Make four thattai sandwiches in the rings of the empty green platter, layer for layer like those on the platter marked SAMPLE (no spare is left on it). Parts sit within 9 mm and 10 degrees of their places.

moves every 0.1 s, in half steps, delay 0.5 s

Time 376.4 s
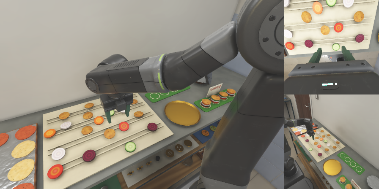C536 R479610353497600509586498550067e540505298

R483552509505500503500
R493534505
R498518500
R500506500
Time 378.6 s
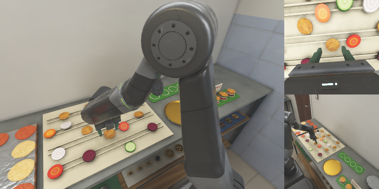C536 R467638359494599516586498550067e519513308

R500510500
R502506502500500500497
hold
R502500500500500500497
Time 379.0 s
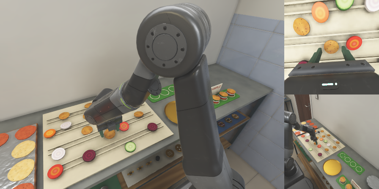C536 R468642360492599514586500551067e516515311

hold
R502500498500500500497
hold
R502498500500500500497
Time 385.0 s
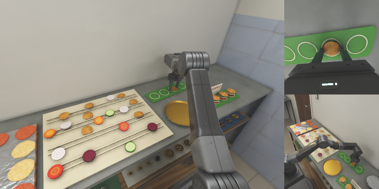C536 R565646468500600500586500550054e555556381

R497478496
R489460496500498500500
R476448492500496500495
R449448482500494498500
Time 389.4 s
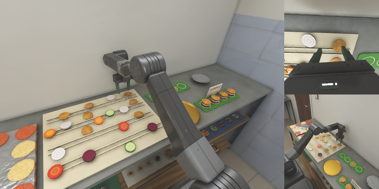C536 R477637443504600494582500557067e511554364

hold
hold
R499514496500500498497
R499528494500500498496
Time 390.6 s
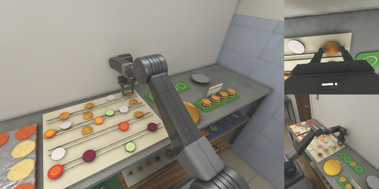C536 R482644445505600493587500550060e512557367

hold
R500492500
R502484500500500502496
R506470499502500502509
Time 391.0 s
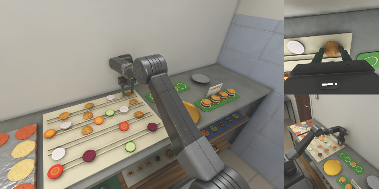C536 R482644445505600492587500550055e512557367

R516458502
R539454506504500501500
R566460510507500503500
R583470513507500505500
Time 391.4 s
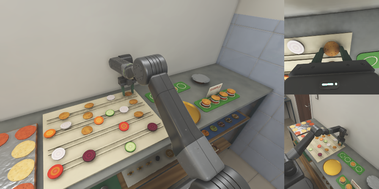C536 R482644445505600492587500550054e512557367

R589482513505500503500
R591490514505500503500
R593494514507500503500
R593498514507500503500
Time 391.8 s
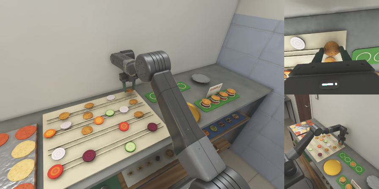C536 R488635446503600495587500550054e518549365

R591502512507500503500
R591506512507500503500
R591510514507500503500
R589518515507500503500
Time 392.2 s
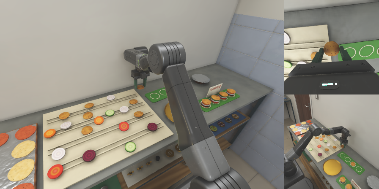C536 R508632450500600499587500550054e529542364

R583528511507500503500
R566532508
R545530505504500501500
R527522504
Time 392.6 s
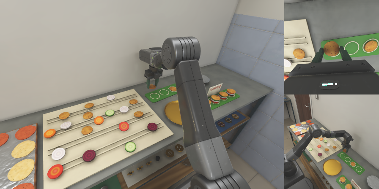C536 R528633453497600504586500550054e539539365

R514514500
hold
hold
hold
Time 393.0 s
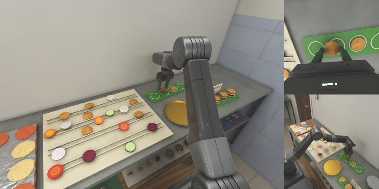C536 R544639456495600507586501550054e547540368

hold
hold
R497498496
hold
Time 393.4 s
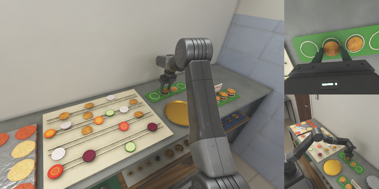C536 R547642456495599509586500550054e547541369

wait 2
R498510498
R498520498
R500518498
R500508500500500500513
R500502498
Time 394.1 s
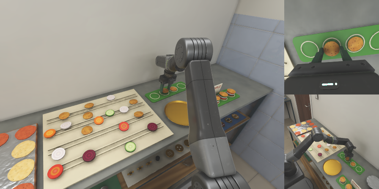C536 R546642456495599509586500550054e547541369

R500500498
hold
hold
hold
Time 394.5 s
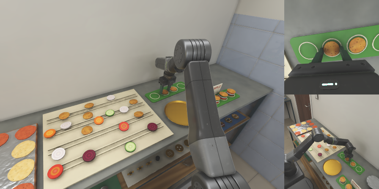C536 R546646456495600508586500550054e547542370

R500490498
R497478496
R491460491500500498500
R479448485497500496500
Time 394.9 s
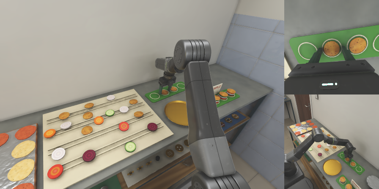C536 R546646456495600508586500550067e547542370

R455448473493500495500
R431456458491500495500
R417470450491500493500
R413480447491500493500
R409492445491500495500
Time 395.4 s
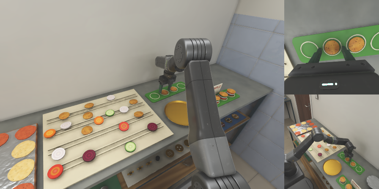C536 R545640455496600508586500550067e546539367

R409498445491500495500
R411502445491500493500
R413506445491500493500
R415512446491500493500
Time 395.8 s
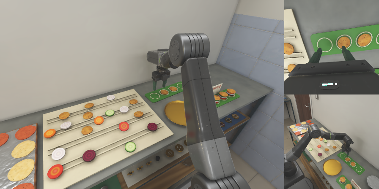C536 R530632447500600502586499550067e537535361

R420516452491500495500
R435520461491500497500
R455520471493500497500
R473516482
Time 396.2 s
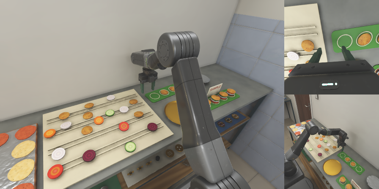C536 R510632435505600495586498550067e527534356

R484510490
hold
hold
hold
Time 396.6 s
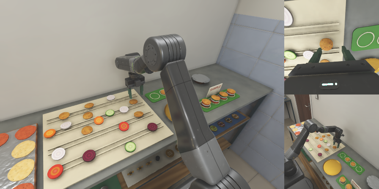C536 R494636426509599489586498550067e518537354

hold
hold
R502500500
hold
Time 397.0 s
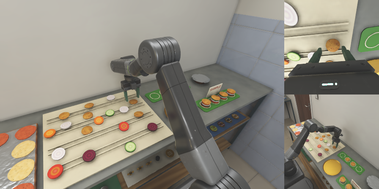C536 R491638424510599488586498550067e517538354

hold
R502498498
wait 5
R506506501500500502500
R509514503498500502497
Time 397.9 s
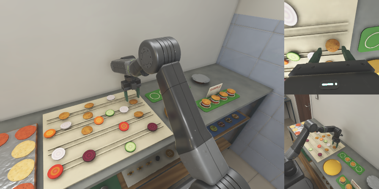C536 R491638424509599488586498550067e517538354

R508520501498500502500
R504520499498500502500
R502514498
R501510496
R501506496
R502502498
hold
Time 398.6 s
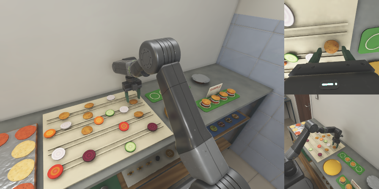C536 R493642425508599487586500550067e517540356

R502500498500500500497
hold
R500498500500500500497
hold
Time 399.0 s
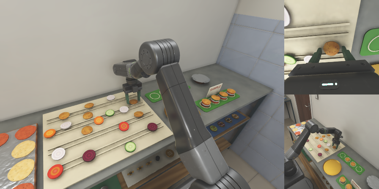C536 R493644424508599487586500550067e517540356

R502498498500500502497
hold
R502498498500500500497
hold
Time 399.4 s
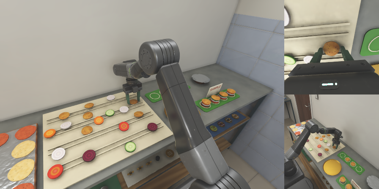C536 R493644424508599487586500550058e517540357

R500498500
R500492500
R500484500
R504468501502500502500
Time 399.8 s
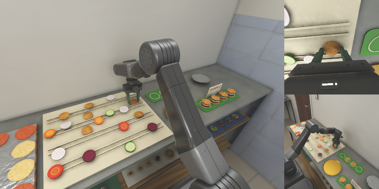C536 R493644424507599487586501550055e517540357

R511456504504500501500
R531450515507500503500
R553456528507500503500
R568470536507500503500
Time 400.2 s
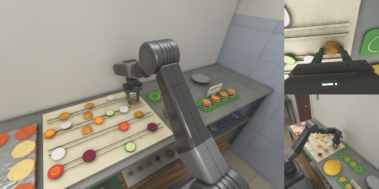C536 R493643424507599487586501550054e517540356

R573486539507500503500
R575498539507500505500
R575508539507500505500
R573520537509500503500
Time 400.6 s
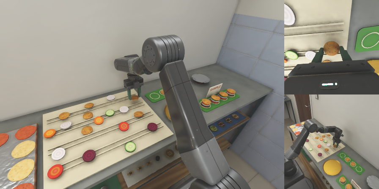C536 R496636426506599489586500551054e521536354

R568530536509500503500
R555534528
R537534519504500501500
R520526511
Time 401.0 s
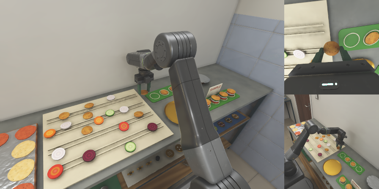C536 R513632436502600495586501550054e531534358

R513514504
hold
hold
hold
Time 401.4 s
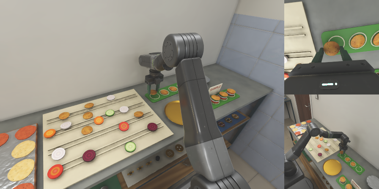C536 R526639443500600499586500551054e536537363

hold
hold
R498500498
hold
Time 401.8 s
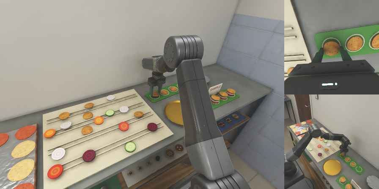C536 R529642445500600500586500551054e537538364

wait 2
R501508496
R501518496
R500518498
R500510498500500500513
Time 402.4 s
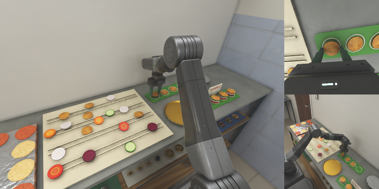C536 R528642445500600500586500551054e537538364

hold
hold
R500498498
hold
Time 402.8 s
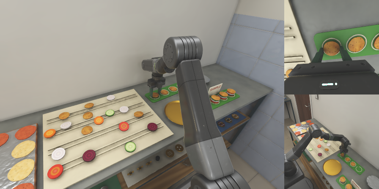C536 R529645444500600500586500551054e537539365

hold
R500490498
R499478496
R494462489502500502500
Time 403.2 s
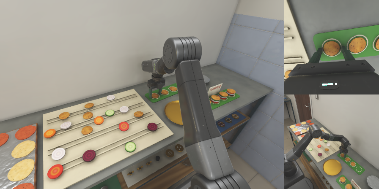C536 R528646444500600500586500551067e536539365

R486450478
R473448454505500503500
R459456431507500503500
R451468417507500503500
R448482413507500503500
R448492411505500503500
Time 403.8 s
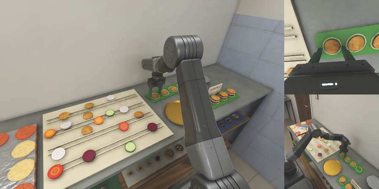C536 R528640443500600501586500550067e537535361

R448496411505500503500
R448498411505500503500
R448498411507500505500
R446498411507500505500
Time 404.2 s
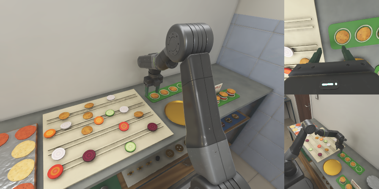C536 R518632428497600505586500551067e535523346

R448500411505500503500
R448504411505500503500
R448506411505500503500
R450510415505500503500
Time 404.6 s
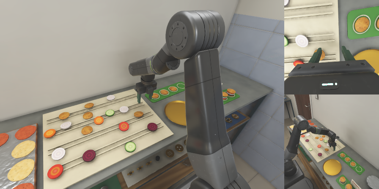C536 R508632411495599509586499550067e533517335

R453516420505500505500
R462520437505500505500
R473520454
R483516470
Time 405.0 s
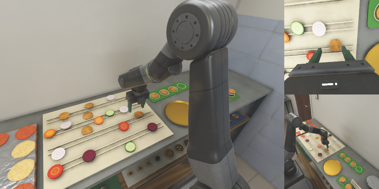C536 R495632389492599515586499550067e531511319

R493510483500498500500
R499504492
hold
hold
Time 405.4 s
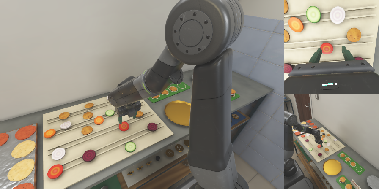C536 R486636374490598518587500550067e528511313

hold
hold
hold
R502500502
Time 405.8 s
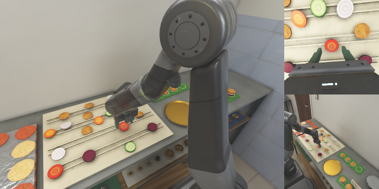C536 R484638371490598518586499551067e527511312

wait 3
R503514504
R501530506
R499528506
R500516502500500500488
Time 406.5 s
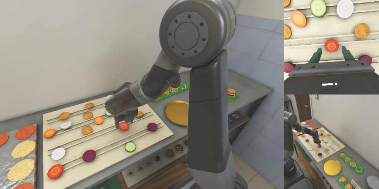C536 R484638371490598518586500551067e527511313

R500506500
R502502500
R502500500
hold
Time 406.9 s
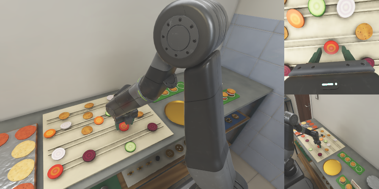C536 R484643372490598518586499551067e524513316

hold
hold
hold
R502500500500500500497
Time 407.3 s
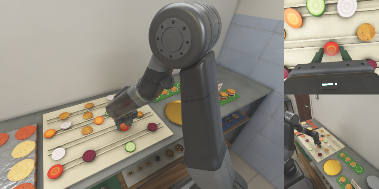C536 R484644372490598518586499551055e523513316

hold
hold
hold
hold
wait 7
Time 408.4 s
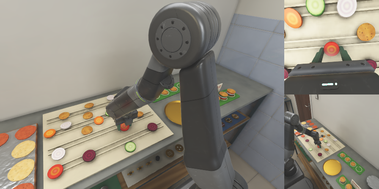C536 R484644372490598518586499551053e523513316

hold
hold
R502494498
R501488496
R503480495
R503474495
R503476495
R503482495
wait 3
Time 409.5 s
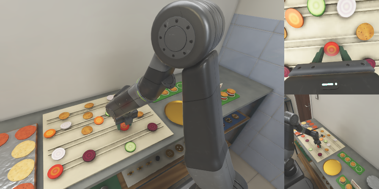C536 R484641372490598518586499551053e525512314

R507492505
R512486514498500500500
R523480529496502499500
R535478541495500497500
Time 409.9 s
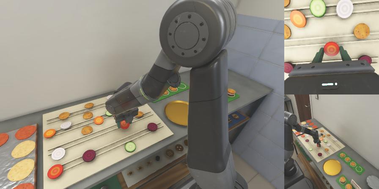C536 R484638371490598518586499551053e527511313

R548480559495500497500
R556482572496500499500
R561486582495500497500
R563490583495500497500
